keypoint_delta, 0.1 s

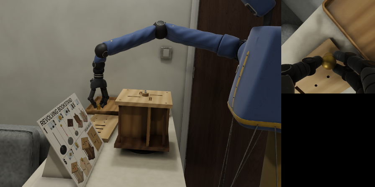R -253 484 1625, 0 100 1, 76 0 65, 20, tips 0 -23 176, 15 20 178, -15 20 177. Base. Camera 581, 1 24 97, 100 -4 0

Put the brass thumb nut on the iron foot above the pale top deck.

R500440500512499510490499490t500514495i500488496m500489496 B500500500
